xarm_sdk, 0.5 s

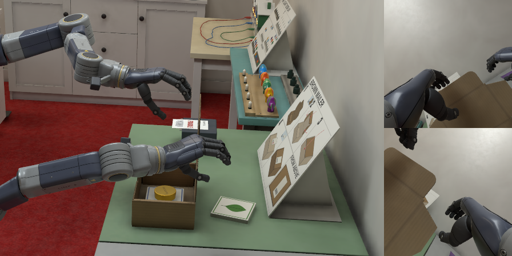R 777 -253 209, 71 28 -64, 60 24 77, 44, tips 15 17 124, 21 76 126, 4 76 126, -12 77 122, -27 79 109. L 675 -68 286, 69 -11 -72, -72 5 -69, 66, tips 15 -6 124, 21 -87 125, 4 -87 126, -13 -88 122, -27 -90 109. Base. Camera 727 -1570 841, 0 93 -38, 100 2 5
right.set_servo_cartesian([776.6, -252.6, 208.8, 129.9, 0.1, 111.8])
right.set_gripper_position(388)
right.move_thumb(14.8, 17.4, 124.4)
right.move_index(20.8, 76.3, 125.5)
right.move_middle(3.7, 76.1, 125.6)
right.move_ring(-12.3, 77.5, 122.1)
right.move_little(-27.3, 78.8, 108.9)
left.set_servo_cartesian([674.8, -67.6, 285.6, -136.1, -2.3, -96.5])
left.set_gripper_position(581)
left.move_thumb(14.6, -6.4, 124.3)
left.move_index(20.9, -87.2, 125.4)
left.move_middle(3.7, -86.8, 125.8)
left.move_ring(-12.7, -87.8, 122.0)
left.move_little(-27.1, -89.5, 109.1)
base.move(0.0, 0.0, 0.0)

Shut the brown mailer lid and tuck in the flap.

right.set_servo_cartesian([776.6, -252.5, 208.7, 129.9, 0.1, 111.8])
right.set_gripper_position(390)
right.move_thumb(14.9, 17.3, 124.4)
right.move_index(20.8, 76.5, 125.5)
right.move_middle(3.8, 76.3, 125.6)
right.move_ring(-12.3, 77.3, 122.1)
left.set_servo_cartesian([717.6, -71.6, 353.8, -114.7, -1.3, -99.9])
left.set_gripper_position(579)
left.move_thumb(14.6, -6.6, 124.4)
left.move_index(20.7, -87.3, 125.5)
left.move_middle(3.7, -87.5, 125.8)
left.move_ring(-12.6, -87.9, 122.0)
left.move_little(-27.1, -89.5, 109.2)
